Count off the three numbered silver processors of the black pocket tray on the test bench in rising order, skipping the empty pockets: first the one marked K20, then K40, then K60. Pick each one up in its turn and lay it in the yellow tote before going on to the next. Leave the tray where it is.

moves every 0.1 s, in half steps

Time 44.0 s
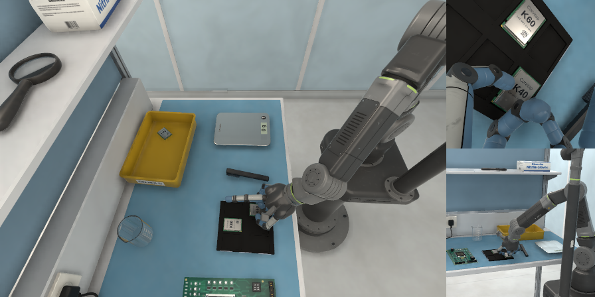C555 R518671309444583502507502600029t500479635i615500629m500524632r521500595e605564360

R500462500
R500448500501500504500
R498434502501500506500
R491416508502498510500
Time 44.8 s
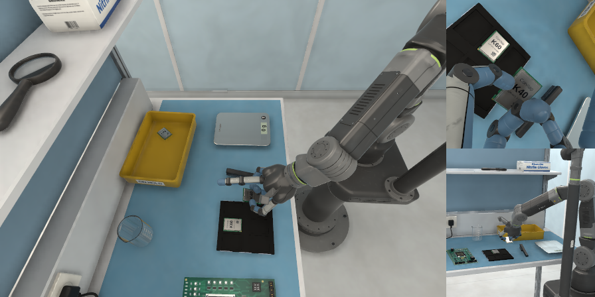C555 R510648314436577500503502600029t500479635i615500629m500524632r521500595e615561366

R393486576499480515500
R391494578498480513500
R391498576500480512500
R391500576500478512500
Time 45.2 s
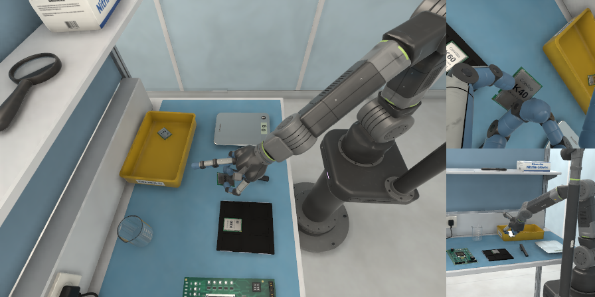C555 R492646326431572492491502600029t500479635i615500629m500524632r521500595e609562367

R392500574500478512500
R400500571500480510500
R408500563502484508500
R414502562501484506500
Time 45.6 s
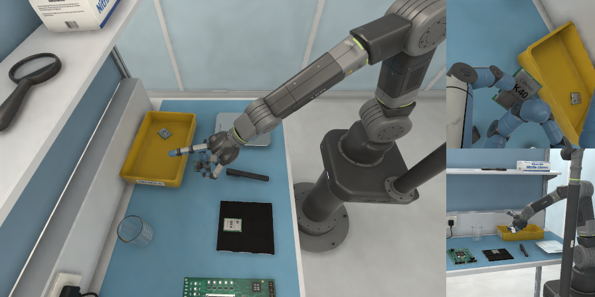C555 R474647338428568484479501598028t500480635i615500629m500524632r521500595e598565372

R412504560501484506500
R409504565501482504500e420548601
R401504566501480504500e414566621
R394504574500480502500e410588634
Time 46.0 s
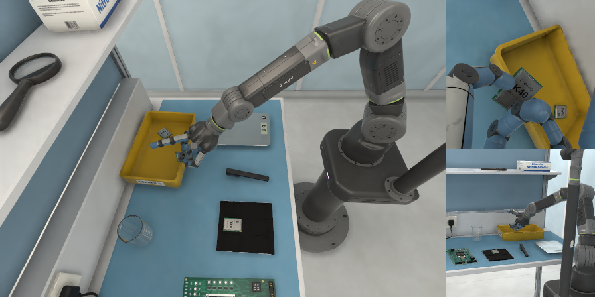C555 R458647348429567477469500595029t500479635i615500629m500524632r521500595e584572387

R391504576498480502500e409610630
R389506579498480502500e412624611
R394506574498480502500e415636588
R401508568498482500500e420638560
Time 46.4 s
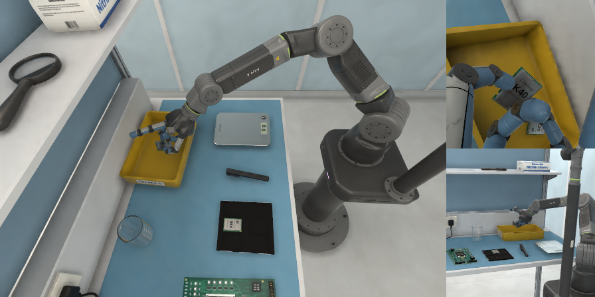C555 R439648360432566468458500591029t500479635i615500629m500524632r521500595e569592406

R418508559500484500500e431620532
R436508547500488500500
R456504533500492502500
R471502520
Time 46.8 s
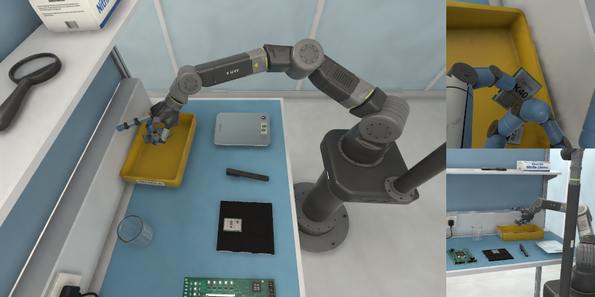C555 R427649369435566463450500587028t500480635i615500629m500524632r521500595e558610409

hold
R494500503
hold
hold
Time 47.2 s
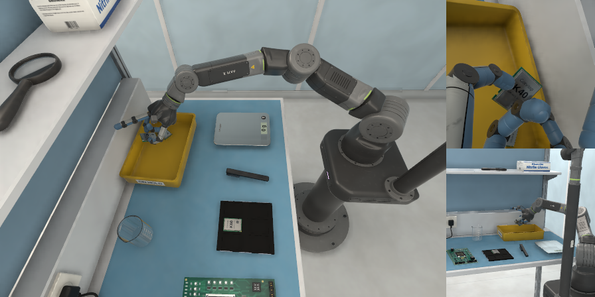C555 R425650370435566462450500587029t500479635i615500629m500524632r521500595e557612408

R500500500
R500502500500498500500
R500508500
R500518500502498498500
R500536498503500495500
